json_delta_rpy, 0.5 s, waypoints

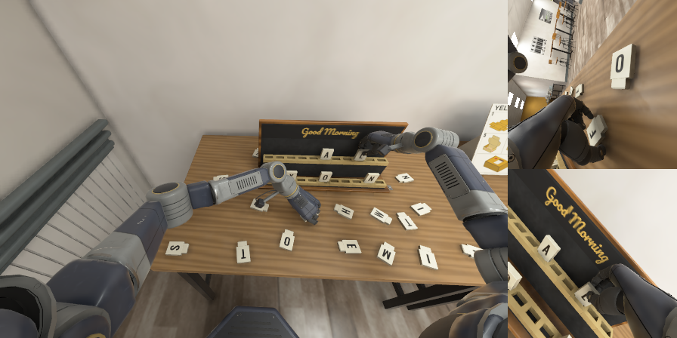R 660 -408 947, 22 -2 -97, 94 27 21, 4, tips 18 53 121, 20 74 126, 4 71 126, -10 40 66, -21 39 60. L 468 -183 814, 31 -42 -85, 80 59 0, 35, tips 15 -12 124, 15 -81 126, 6 -44 74, -10 -40 66, -21 -39 59. Base. Camera 114 2 1419, 69 3 -72, 4 -100 0

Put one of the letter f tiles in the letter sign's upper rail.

{"right": {"position": {"x": -0.1, "y": -0.4, "z": 19.5}, "rotation": {"roll": 0.0, "pitch": 0.1, "yaw": 0.0}, "grip": 0.26, "thumb": {"thumb_x": -1.3, "thumb_y": -18.6, "thumb_z": 2.3}, "index": {"index_x": 0.5, "index_y": 9.4, "index_z": -0.4}, "middle": {"middle_x": 0.5, "middle_y": 8.9, "middle_z": -0.5}, "little": {"little_x": 0.1, "little_y": 0.2, "little_z": -0.5}}, "left": {"position": {"x": 0.3, "y": -0.2, "z": -0.9}, "rotation": {"roll": 0.1, "pitch": 0.0, "yaw": 0.0}, "grip": 0.08, "thumb": {"thumb_x": 1.3, "thumb_y": -23.1, "thumb_z": -3.1}, "index": {"index_x": 2.0, "index_y": 23.2, "index_z": -4.0}, "middle": {"middle_x": 0.0, "middle_y": 0.0, "middle_z": -2.5}, "ring": {"ring_x": 0.0, "ring_y": 0.0, "ring_z": -2.5}, "little": {"little_x": 0.0, "little_y": 0.0, "little_z": -2.0}}, "base": {"forward": 0.1, "left": 0.1, "turn_left": 0.0}}
